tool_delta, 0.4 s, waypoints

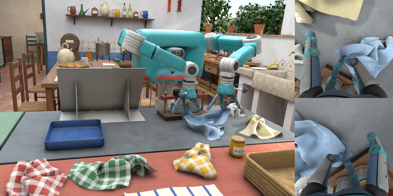R 207 386 1183, -1 100 1, -38 -1 93, 0, tips 0 -7 124, 76 0 122, 0 5 126, -75 0 122. L 393 360 1186, 1 100 0, 21 0 -98, 0, tips 0 3 124, 85 0 118, 0 -9 124, -83 0 119. Base. Camera 452, 1 26 96, 100 -4 0

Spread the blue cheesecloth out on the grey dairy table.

R504495486501500499500t500533473i500500500m500455453r500500500 L499502488500500496501t500469471i501500500m500541458r498500498 B500500500
